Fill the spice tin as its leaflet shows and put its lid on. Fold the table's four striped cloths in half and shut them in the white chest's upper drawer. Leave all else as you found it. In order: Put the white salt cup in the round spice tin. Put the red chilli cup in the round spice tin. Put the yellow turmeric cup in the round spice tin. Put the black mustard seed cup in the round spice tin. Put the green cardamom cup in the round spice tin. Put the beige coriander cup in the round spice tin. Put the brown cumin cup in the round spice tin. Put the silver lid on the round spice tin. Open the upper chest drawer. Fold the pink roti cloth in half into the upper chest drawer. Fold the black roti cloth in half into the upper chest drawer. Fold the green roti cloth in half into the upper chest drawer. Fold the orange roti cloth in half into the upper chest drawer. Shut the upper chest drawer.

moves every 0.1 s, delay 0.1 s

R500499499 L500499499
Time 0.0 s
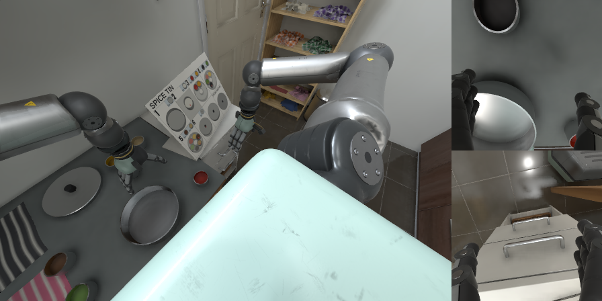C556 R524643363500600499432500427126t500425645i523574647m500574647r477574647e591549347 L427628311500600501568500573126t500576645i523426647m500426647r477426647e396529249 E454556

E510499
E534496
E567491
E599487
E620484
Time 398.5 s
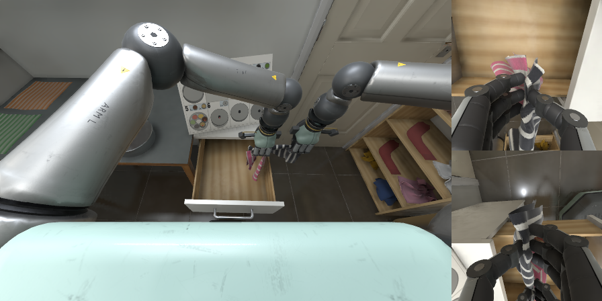C558 R570630333500599510498510401000t500491644i523512647m500509646r477512647e628534289 L536637336500599511502489599001t500509644i523489647m500491646r477489646e469536318 E500558

R487511494 L487511494
R486509493e490500511 L486509494
R486509493 L486509493
R486508492 L486509492
R486509492 L486509492
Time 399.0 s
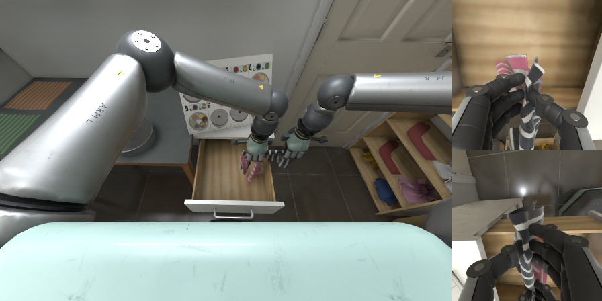C558 R563637330500599510498510401000t500491644i523512647m500509646r477512647e624535295 L529643333500599511502489599001t500509644i523489647m500491646r477489646e464539320 E500558

R486509493 L486509493
R485509493 L486509493
R485510493 L485509493
R486510493 L485510493
R487510493 L486510492
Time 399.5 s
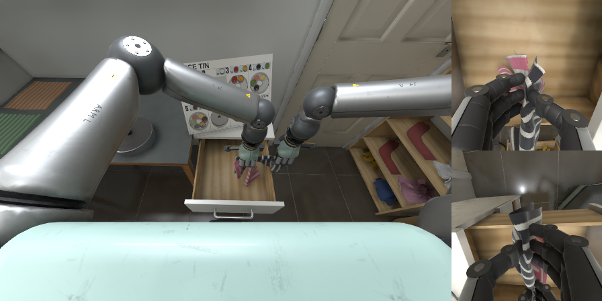C558 R556643327500599510498510401000t500491644i523512647m500509646r477512647e619538301 L522649330500599511502489599001t500509644i523489647m500491646r477489646e458541322 E500558

R487511493 L487510493e494503501
R487511493501500500500 L487510494
R487511494 L487510494
R487511494 L486511493
R488512493 L487511493501500500500
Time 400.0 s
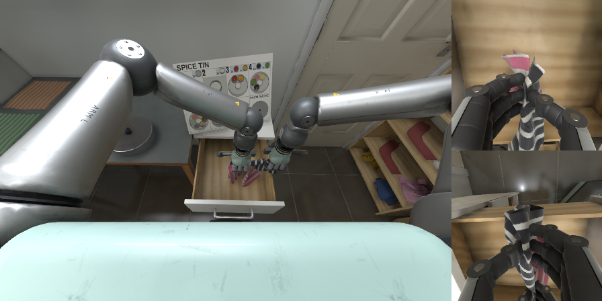C558 R549649324500599511498511401000t500491644i523512647m500509646r477512647e613541306 L515655326500599511502489599001t500509644i523489647m500491646r477489646e454543323 E500558

R488512493 L487510493
R488512494501500500500e488506509 L487510493
R487512493 L487511493
R488512494 L488510494
R489513494501500500500 L488510494
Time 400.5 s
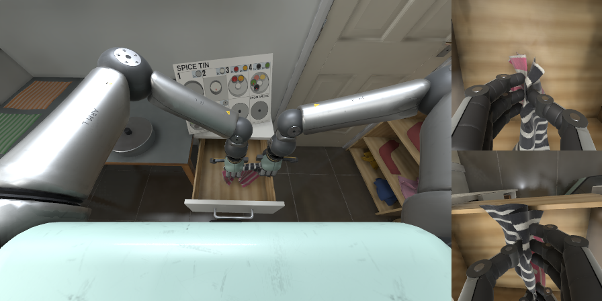C558 R544655320500599512498512401000t500491644i523512647m500509646r477512647e606546311 L509660324500599512502488599001t500509644i523489647m500491646r477489646e449547323 E500558

R490514494 L489511494501500500500
R490514495 L490510494
R490514495 L490509495
R490513495501500500500 L489510495
R490514494 L489511494
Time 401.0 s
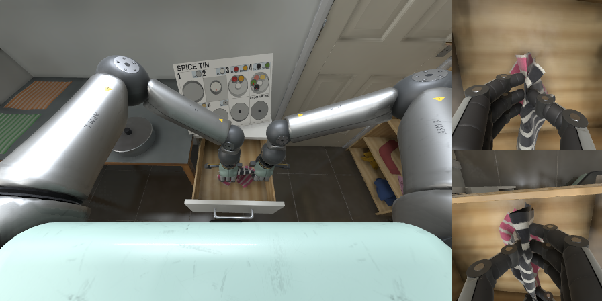C558 R538664318500599513498513401000t500491644i523512647m500509646r477512647e600553314 L503667321499599513502487599001t500509644i523489647m500491646r477489646e446551323 E500558

R490514494 L490511494501500499500
R491514495 L490510495
R492512496501500500500 L491508495
R493510496 L492507496
R495506497 L495505497
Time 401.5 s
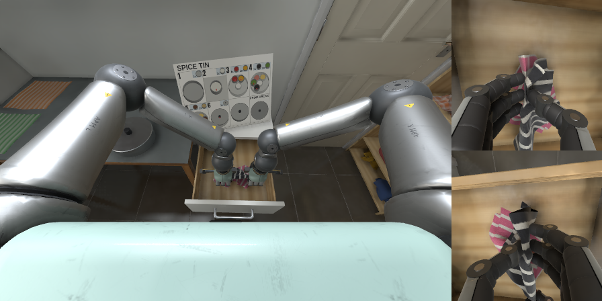C558 R534671316500599514498514401000t500491644i523512647m500509646r477512647e595559316 L499672319500599513502487599001t500509644i523489647m500491646r477489646e443554323 E500558

R498502498
L499499499
hold
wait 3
L499500499
R498500499 L498500499
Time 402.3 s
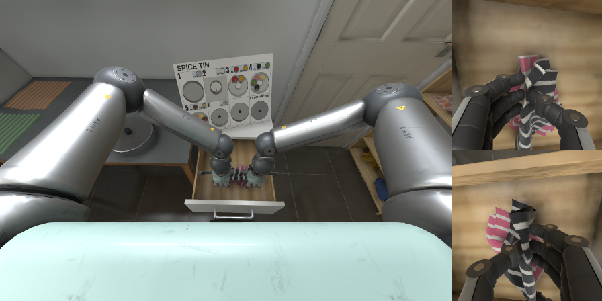C558 R533672315500599514498514401000t500491644i523512647m500509646r477512647e595560316 L498673318500599513502487599001t500509644i523489647m500491646r477489646e442555323 E500558

R496502498 L496501498
R494503496 L494502497
R492504495499500500500 L492503495
R492505496 L492504495
R492505496 L492504495499500500500
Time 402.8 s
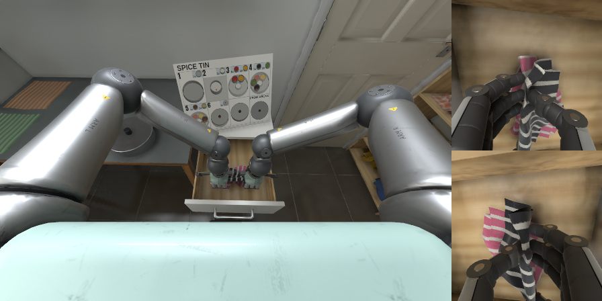C558 R530674314500599513498513401000t500491644i523512647m500509646r477512647e591562317 L494675317500599513502487599001t500509644i523489647m500491646r477489646e440556323 E500558

R492505495e489503503 L491504495
R492505495 L491504495
R491505495499500500500 L492504495e490507499
R492505495 L493503495499500500500e488510498
R493504495 L493503495e488509498
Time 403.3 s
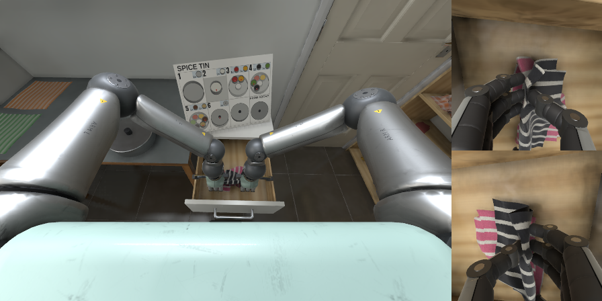C558 R526677311500599512498512401000t500491644i523512647m500509646r477512647e586565318 L490677315500599512502488599001t500509644i523489647m500491646r477489646e435559322 E500558

R494505494499500500500 L493504494499500500500e492507498
R494506493 L494505492e494505499
R494505492499500500500 L495505492499500500500e496505499
R495505493499500500500 L495504493e494505499
R495505494499500500500 L495503493499500500500e493507498
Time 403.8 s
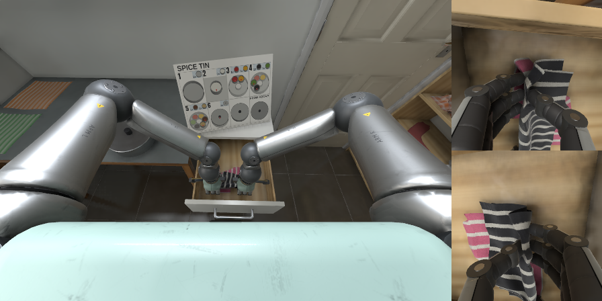C558 R523681308500599510498510401000t500491644i523512647m500509646r477512647e583568319 L487680311500599510502490599001t500509644i523489647m500491646r477489646e432562322 E500558

R496504494499500500500 L496503494498500500500e492509497
R497502495 L497502496e492509497
Le494508497
R499500499
hold
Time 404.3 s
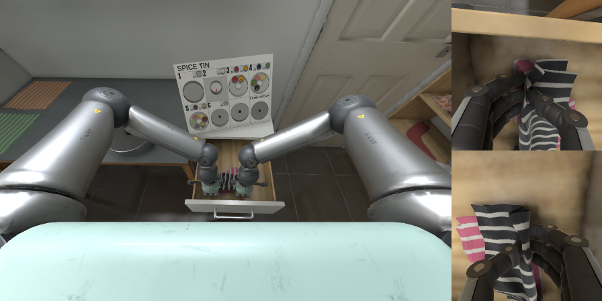C558 R521682306500600509498509400000t500491644i523512647m500509646r477512647e581570319 L486681310500600508502492600001t500509644i523489647m500491646r477489646e428566320 E500558

L500500499
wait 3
R501499500
L501500499
hold
hold
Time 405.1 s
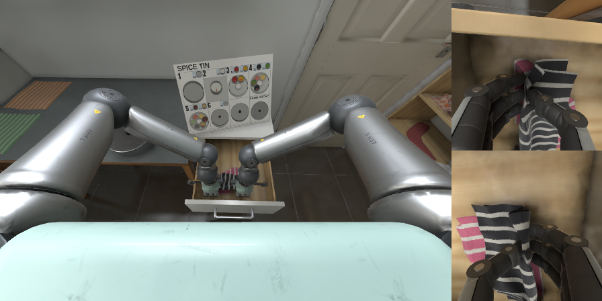C558 R522682307500600509498509400000t500491644i523512647m500509646r477512647e581569319 L486682309500600508502492600001t500509644i523489647m500491646r477489646e429566320 E500558

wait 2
R500500499
R500501499499500500500
R500503500
R500504500499500500500
R500504500498500500500
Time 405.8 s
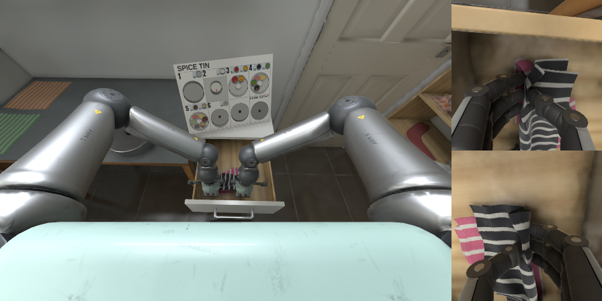C558 R522684307500600508498508400000t500491644i523512647m500509646r477512647e581570319 L486682309500600508502492600001t500509644i523489647m500491646r477489646e429566320 E500558

R500504500
R500504501499500500500
R500504501499500500500
R500502503499500500500
R500501504499500500500
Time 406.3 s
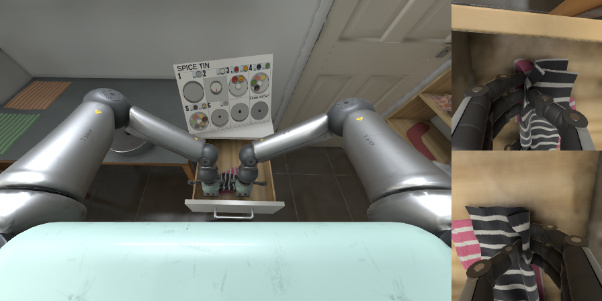C558 R522686308500600505498505400000t500491644i523512647m500509646r477512647e582571318 L486682309500600508502492600001t500509644i523489647m500491646r477489646e429566320 E500558

R499500505499500500500
R499500505498500500500
R500500504
R500500505499500500500
R500500505
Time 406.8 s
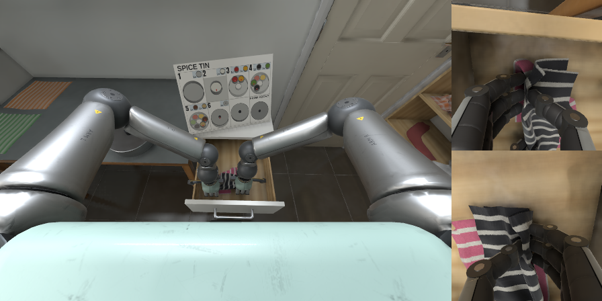C558 R521686311500600502498502400000t500491644i523512647m500509646r477512647e582571318 L486682309500600508502492600001t500509644i523489647m500491646r477489646e429566320 E500558

R499500505499500500500
R499501504
R500500504499500500500
R500500502
R500500502
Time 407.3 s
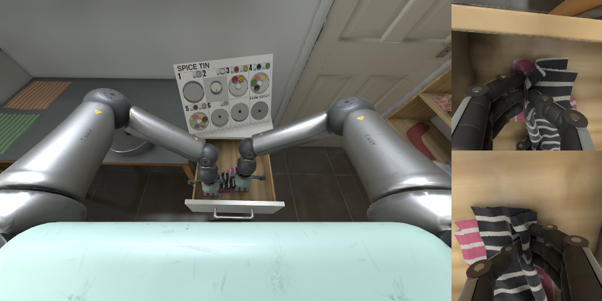C558 R521687313500600500498500400000t500491644i523512647m500509646r477512647e581571318 L486682309500600508502492600001t500509644i523489647m500491646r477489646e429566320 E500558

hold
hold
R500499499
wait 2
R501498500 L500498500
R502497500 L501497501
R504493500 L504495504
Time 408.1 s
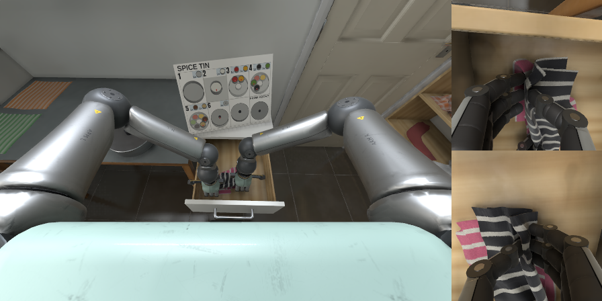C558 R522686314500600500498500400000t500491644i523512647m500509646r477512647e582570318 L486681310500600508502492600001t500509644i523489647m500491646r477489646e429566320 E500558

R506488501502500500500 L507492507
R508485502503500500500 L508490508
R509485502503500500500 L508489509
R509485501502500500500 L508489509
R509484501502500500500 L509489509
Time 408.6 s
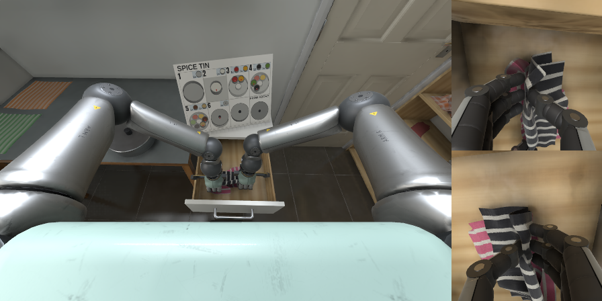C558 R526679315500600504499504400000t500491644i523512647m500509646r477512647e587565318 L490676314500600508502492600001t500509644i523489647m500491646r477489646e431563321 E500558

R509484502503500500500 L509489509
R509485503503500499500 L508489510
R508487505502500499500e506488500 L508490510501500500500
R508489508502500500500e508488499 L508492512
R508491511 L507493513501500500500
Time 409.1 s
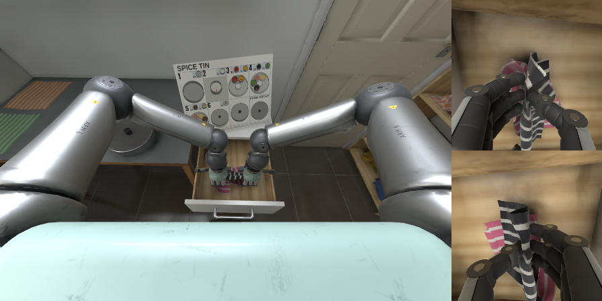C558 R531671318500600509499509400000t500491644i523512647m500509646r477512647e592559317 L495671321500600509502491600001t500509644i523489647m500491646r477489646e434559322 E500558

R508492513501500500500 L507493514
R507493514 L507493514501500500500
R507494514501501500500 L507493514502500500500
R507493515502500500500 L507494514
R507493514502500500500 L507494514501500500500
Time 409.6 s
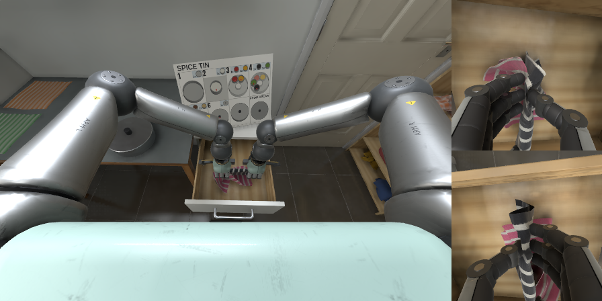C558 R535668326500599511498511401000t500491644i523512647m500509646r477512647e596555316 L499668328500599511502489599001t500509644i523489647m500491646r477489646e437557323 E500558

R506493514 L507493515501500500500
R506494514501500500500 L507493514502500500500
R507493514 L507493514
R507493513502500500500 L507494513501500500500
R506494511 L505495511
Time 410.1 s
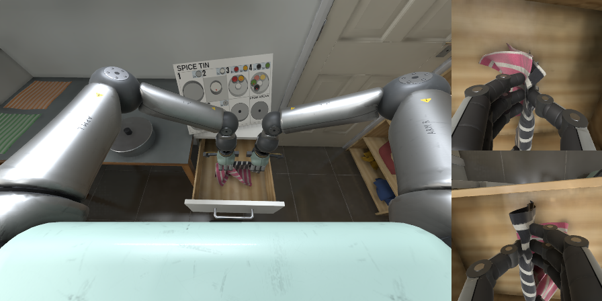C558 R539665334499599514498514401000t500491644i523512647m500509646r477512647e600552314 L503664337500599513502487599001t500509644i523489647m500491646r477489646e441555323 E500558

R504496508 L503496508501500500500
L501498503
R499500500 L500500500
R498502496 L498502496
R496504494 L496504494
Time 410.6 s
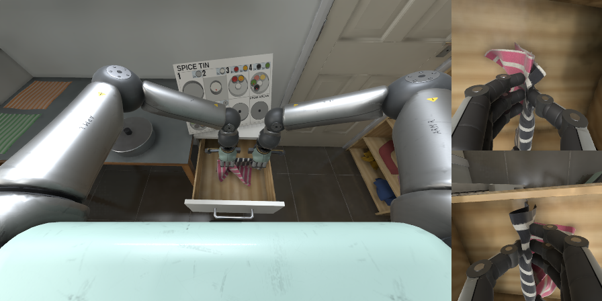C558 R539665336499599514498514401000t500491644i523512647m500509646r477512647e600552314 L504664339500599514502486599001t500509644i523489647m500491646r477489646e442555323 E500558

R495506492 L494506492e498501500
R494507490 L494507491
R494507490e493504503 L494507490
R493507490 L493507489
R493507490 L493507490
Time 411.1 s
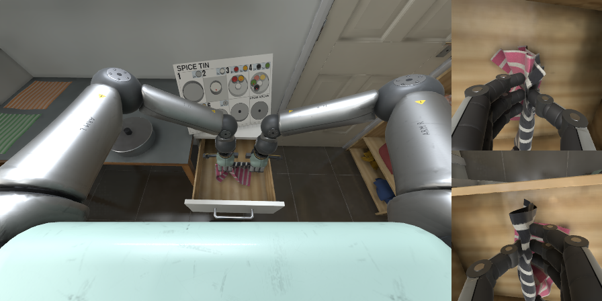C558 R536669331500599514498514401000t500491644i523512647m500509646r477512647e597555315 L501668334500599514502486599001t500509644i523489647m500491646r477489646e440556323 E500558

R494507490 L494507490
R494507491 L494506490
R493506490 L494506490499500500500
R493506490499500500500 L493507490
R493506490 L493507491499500500500
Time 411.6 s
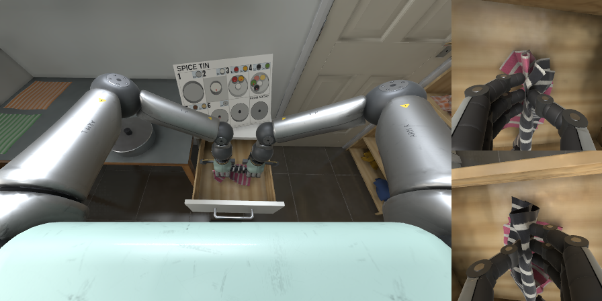C558 R533673326500599513498513401000t500491644i523512647m500509646r477512647e594559316 L498672329500599513502487599001t500509644i523489647m500491646r477489646e437559323 E500558

R493507491499500500500 L493506491
R493507490499500500500 L493506490499500500500
R493507490499500500500 L493506489
R493506491499500500500 L493506490499500500500
R493506491499500500500 L493506491
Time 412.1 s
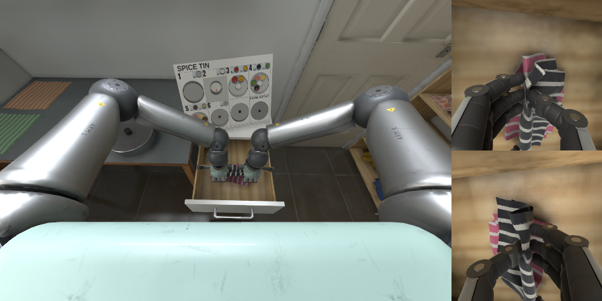C558 R529678321500599511498511401000t500491644i523512647m500509646r477512647e591563317 L494677324499599511502489599001t500509644i523489647m500491646r477489646e435562322 E500558

R494505491499500500500 L493506491499500499500
R494505491499500500500 L494505491498500500500
R494505492498500500500 L494505492498500500500
R494505492 L494505492
R494504491499500500500 L493505491499500500500
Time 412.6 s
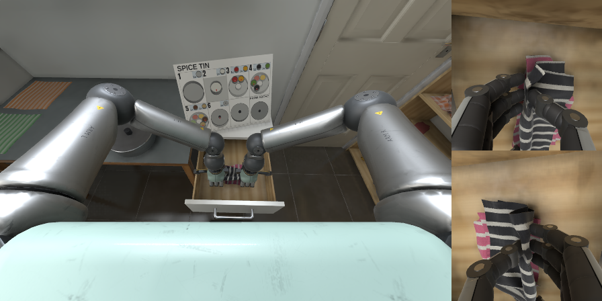C558 R526680317500600508498508400000t500491644i523512647m500509646r477512647e587566318 L491680320500600509502491600001t500509644i523489647m500491646r477489646e432564321 E500558

R494504491499500500500 L494504491498500500500
R494504492498500500500 L495504492498500500500
R494505493 L495504493
R495504493499500500500 L495504493499500500500
R497502495 L496502495
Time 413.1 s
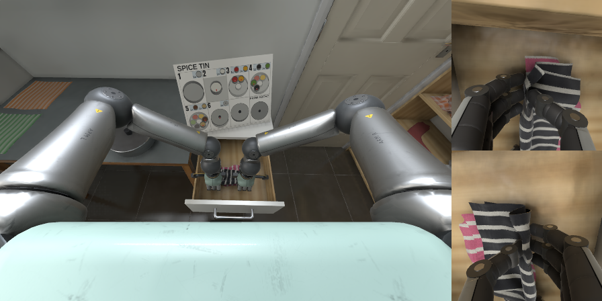C558 R523683313500600505498505400000t500491644i523512647m500509646r477512647e584569318 L488683316500600506502494600001t500509644i523489647m500491646r477489646e429566320 E500558

L498501497
R499500499
hold
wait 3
R500500498
R500502497501500500500
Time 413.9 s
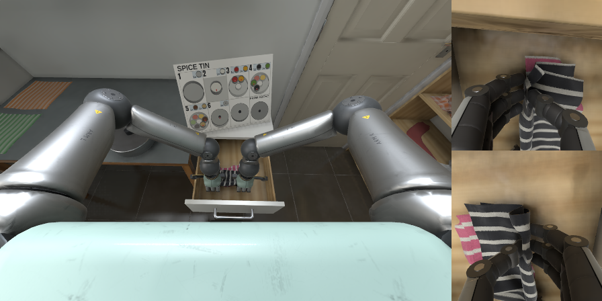C558 R523684312500600506498506400000t500491644i523512647m500509646r477512647e584570318 L487683315500600506501494600001t500509644i523489647m500491646r477489646e429567320 E500558

R500504497502500500500e496501501
R500505497503500500500
R500505497503500500500
R500505496503500500500
R500505496503500500500
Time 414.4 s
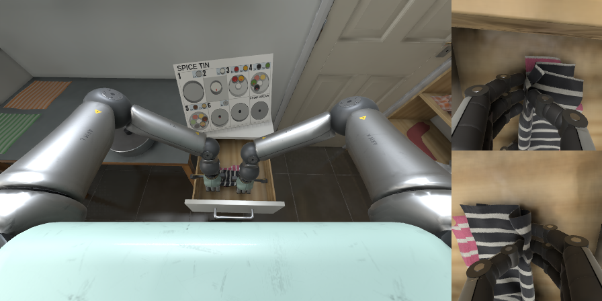C558 R523686311500600510498510400000t500491644i523512647m500509646r477512647e583571318 L487682315500600506501494600001t500509644i523489647m500491646r477489646e429566320 E500558

R500505496503500500500
R500504496
R500503497502500500500
hold
R500500499
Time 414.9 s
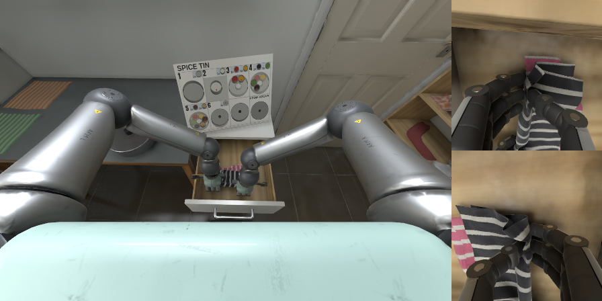C558 R523688310500599514498514401000t500491644i523512647m500509646r477512647e582573318 L487682315500600506501494600001t500509644i523489647m500491646r477489646e429566320 E500558

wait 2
Rt500493501i500502500m500504501r500501500
R500499500t500488501i500505500m500509501r500505500
R500499501501500500500t500483501i500508500m500514501r500508500
R500499503t500487500i500509500m500512500r500510500
R500499503502500500500t500493500i500507500m500507500
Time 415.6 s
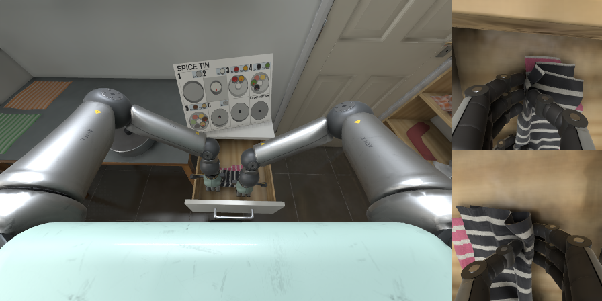C558 R523688310499599515498515401021t500480645i523517647m500519647r477517647e582573318 L487683315500600506501494600001t500509644i523489647m500491646r477489646e429566320 E500558

R500498503m500502500
R500498502502500500500
R500498502
R500499502502500500500
R499499502
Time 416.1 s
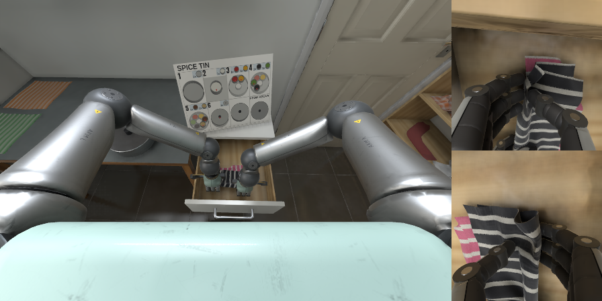C558 R523688312499598517498517402029t500475645i523522647m500523647r477523647e582573318 L487683315500600506501494600001t500509644i523489647m500491646r477489646e429566320 E500558

R499499501
hold
R500499500501500500500
hold
hold
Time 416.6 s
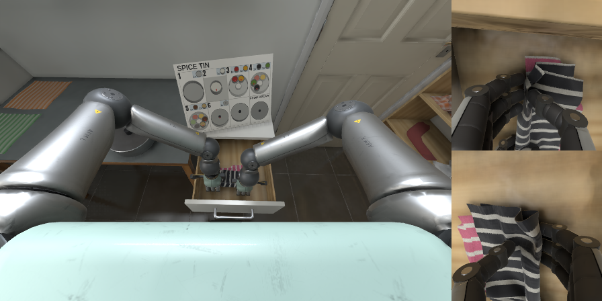C558 R523688313499598519498519402029t500475645i523522647m500522647r477523647e582573318 L487683315500600506501494600001t500509644i523489647m500491646r477489646e429566320 E500558

R500499499499500500500
R500500500498500500500
R500500500497500500500
R500500500495500500500
R500501501494500500500
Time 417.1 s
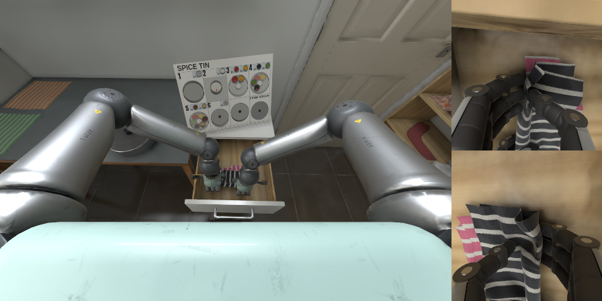C558 R523688313499599515498515401029t500475645i523522647m500522647r477523647e582572318 L487683315500600506501494600001t500509644i523489647m500491646r477489646e429566320 E500558

R500502501494500500500
R500502500494500499500
R500501500494500500500
R500501500494500500500
R500501500494500500500
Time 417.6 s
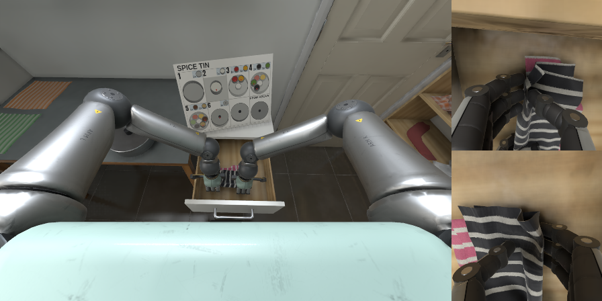C558 R523689313500600504498504400029t500475645i523522647m500522647r477523647e582572318 L487683315500600506501494600001t500509644i523489647m500491646r477489646e429566320 E500558

R500500500496500500500
R500500499498500500500
hold
hold
Rt500502500i500497500m500497500r500497500
Rt500506500i500494500m500494500r500494500
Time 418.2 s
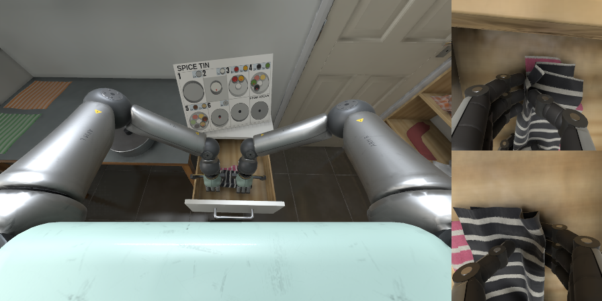C558 R523689313500600499498499400029t500475645i523522647m500522647r477522647e582572318 L487683315500600506501494600001t500509644i523489647m500491646r477489646e429566320 E500558

Rt500509500r500491500
Rt500506500i500494500m500494500r500494500
Rt500506500i500494500m500494500r500494500
R500500499501500500500t500506500i500495500m500494500
Rt500504499i500498499m500498499r500497499
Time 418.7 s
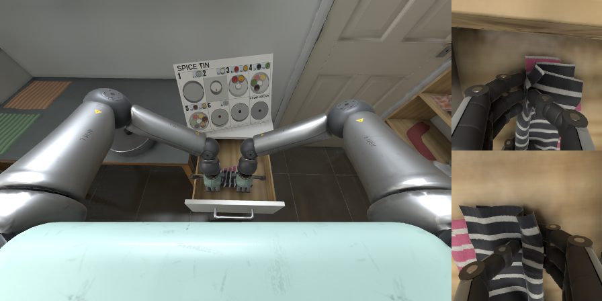C558 R523689313500600500498500400011t500484645i523513647m500513647r477513647e582572318 L487683315500600506501494600001t500509644i523489647m500491646r477489646e429566320 E500558

Rt500507497i500496498m500496498r500495498
Rt500507497i500496498m500496498r500495498
R500500499i500497499m500497499
hold
R500500499501500500500
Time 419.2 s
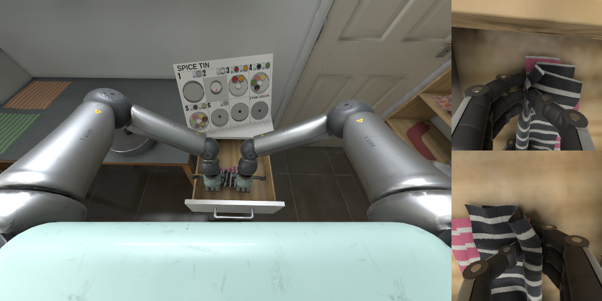C558 R523690313500600500498500400003t500490643i523510645m500511646r477508645e582572318 L487682315500600506501494600001t500509644i523489647m500491646r477489646e429566320 E500558

Rr500499500
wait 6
Rt500503500i500501501m500496498r500503501
hold
hold
Rt500503500i500501501
hold
hold
Rt500503499
hold
hold
R500499499m500491497
R500498499501500500500i500499499
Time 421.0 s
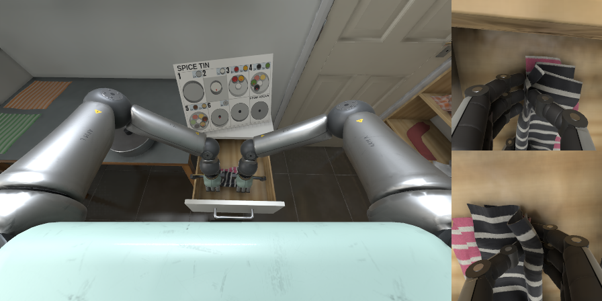C558 R523690313500600500498500400002t500491644i523512647m500511646r477511646e582572318 L487683315500600506501494600001t500509644i523489647m500491646r477489646e429566320 E500558

R500496499
R500493499
R500492500501500500500
R500492499
R500492498
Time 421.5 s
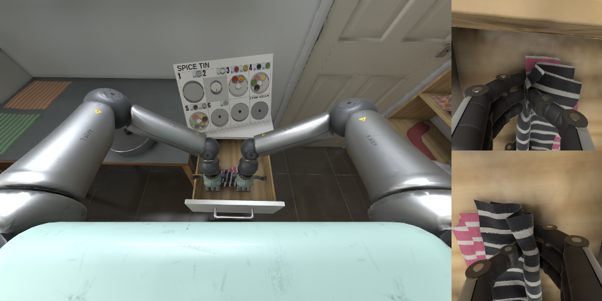C558 R523687313500600502498502400000t500491644i523511646m500509645r477511646e583571318 L487682315500600506501494600001t500509644i523489647m500491646r477489646e429566320 E500558

R500492499501500500500
R500492500
R499492500501500500500
R499494499
R500497499
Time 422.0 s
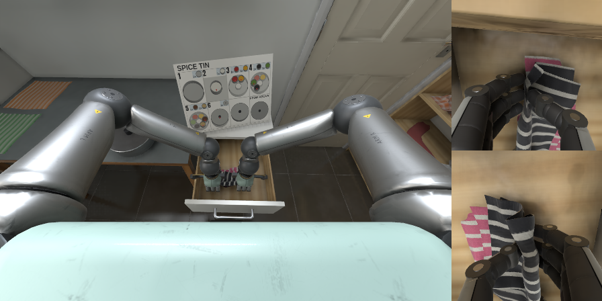C558 R523683313500600503498503400000t500491644i523511646m500509645r477511646e584569318 L487682315500600506501494600001t500509644i523489647m500491646r477489646e429566320 E500558

hold
hold
hold
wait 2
R500498499
R500497500 L500497500
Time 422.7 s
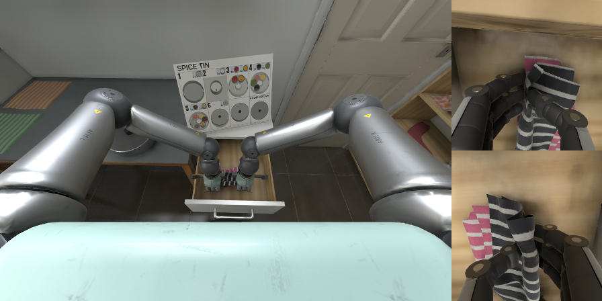C558 R523682313500600503498503400000t500491644i523511646m500509645r477511646e584568318 L487682315500600506501494600001t500509644i523489647m500491646r477489646e429566320 E500558

R500494502501500500500 L500493502
R501491504502500500500 L500490505501500500500
R501487506503500500500e501489502 L501487507502500500500
R501484507503500500500e501487502 L502484508502500500500
R502483507503500500500e502488501 L502482509502500500500
